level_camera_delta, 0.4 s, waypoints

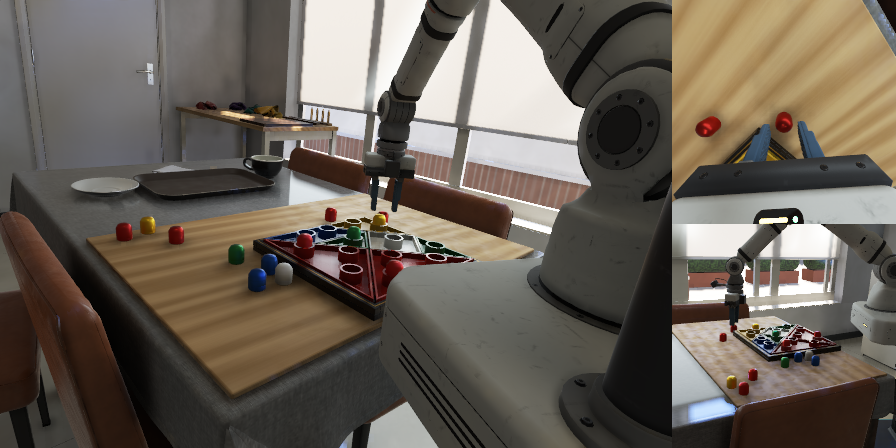R 137 265 964, 0 100 0, 100 0 6, 39. Camera 321, 3 32 95, 100 -9 0

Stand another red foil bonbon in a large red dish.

R500520500500500500500
